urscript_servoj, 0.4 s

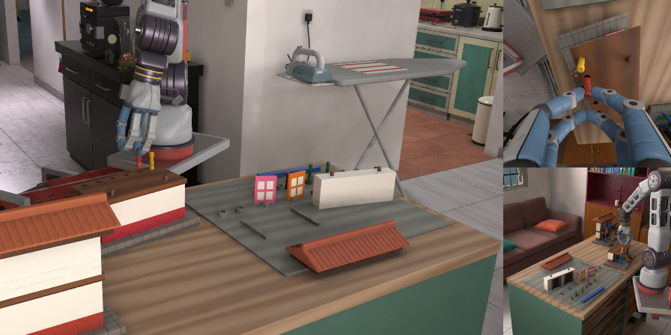R joints 59 4 132 -20 40 -9, 435 -360 172, -14 -20 -97, 82 -57 0, 6, tips 19 -9 146, 18 12 146, -18 4 144, -18 -8 144. Torso joints 398. Base. Camera 1217 -1428 603, -39 86 -34, 90 43 5
servoj([1.0366, 0.0685, 2.3015, -0.3533, 0.6991, -0.1616])
rq_move(244)
set_thumb([0.019, -0.009, 0.146])
set_index([0.018, 0.012, 0.146])
set_middle([-0.018, 0.004, 0.144])
set_ring([-0.018, -0.008, 0.144])
set_torso([0.398])
set_base([0.000, 0.000, 0.0000])

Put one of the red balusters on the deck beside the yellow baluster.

servoj([1.0364, 0.0877, 2.3140, -0.3668, 0.6698, -0.1438])
rq_move(255)
set_thumb([0.019, -0.002, 0.143])
set_index([0.018, 0.000, 0.141])
set_middle([-0.018, -0.002, 0.141])
set_ring([-0.018, -0.002, 0.141])
set_base([0.000, 0.000, 0.0001])
